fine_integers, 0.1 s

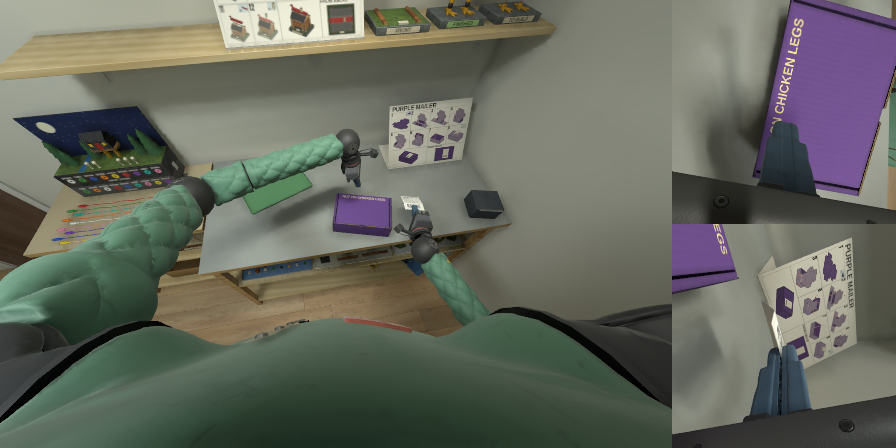R 624 -333 154, 97 -11 -24, 24 -3 97, 0. L 743 -117 176, -4 -25 -97, -99 15 0, 0. Base. Camera 129 -6 888, 51 -2 -86, -3 -100 0
62369,-33261,15409,14432,12899,10102,16,74301,-11672,17617,19158,-22208,2499,0,0,0,0

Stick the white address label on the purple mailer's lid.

62887,-27560,15355,14456,12948,10086,11,74299,-11692,17616,19154,-22203,2490,0,0,-1,1
